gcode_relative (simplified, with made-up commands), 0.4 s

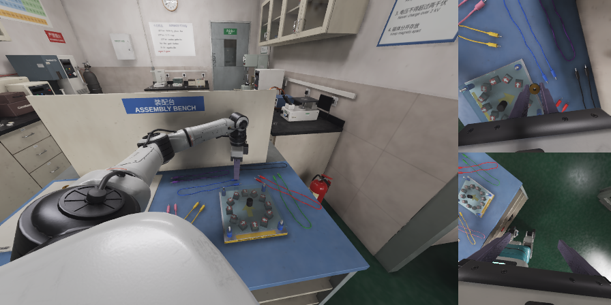R 335 -164 525, 0 0 -100, 0 -100 0, 128. L 480 499 108, 0 0 -100, 67 74 0, 27. Base. Head 54 32. Camera 123 72 575, 50 68 -53, 81 -59 0

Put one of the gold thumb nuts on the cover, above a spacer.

T2 G91 G1 X72.3 Y-67.5 Z0.8 A0.2 B-0.4 C3.2 S0.6
